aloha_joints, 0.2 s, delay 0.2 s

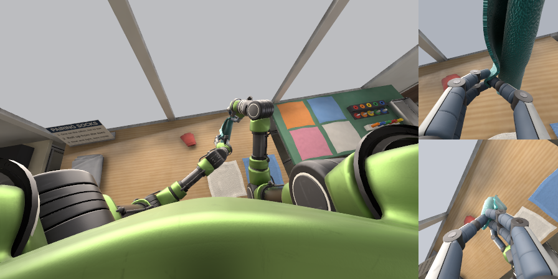R joints 1 -3 131 28 -83 140, 498 -171 1184, 26 3 -97, -70 -69 -20, 0, tips 0 -9 146, 12 3 147, -12 5 148. L joints -54 -8 98 -11 -37 116, 449 -107 1026, 82 4 -57, -11 -97 -23, 0, tips 0 7 146, 12 -5 148, -12 -3 147. Torso joints 839. Base. Head -5 66. Camera 92 -6 1821, 41 -4 -91, -9 -100 0
[-0.950, -0.136, 1.715, -0.186, -0.644, 2.029, 0.00, 0.000, 0.007, 0.146, 0.012, -0.005, 0.148, -0.012, -0.003, 0.147, 0.013, -0.058, 2.293, 0.493, -1.441, 2.452, 0.00, 0.000, -0.009, 0.146, 0.012, 0.003, 0.147, -0.012, 0.005, 0.148, 0.839, 0.000, 0.000, 0.000, -0.087, 1.150]

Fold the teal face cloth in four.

[-0.883, -0.146, 1.829, 0.030, -0.916, 1.676, 0.00, 0.000, -0.011, 0.137, 0.012, 0.012, 0.140, -0.012, 0.011, 0.141, 0.069, -0.115, 2.305, 0.482, -1.380, 2.475, 0.00, 0.000, 0.011, 0.137, 0.012, -0.010, 0.140, -0.012, -0.011, 0.140, 0.839, 0.000, 0.000, 0.000, -0.086, 1.150]
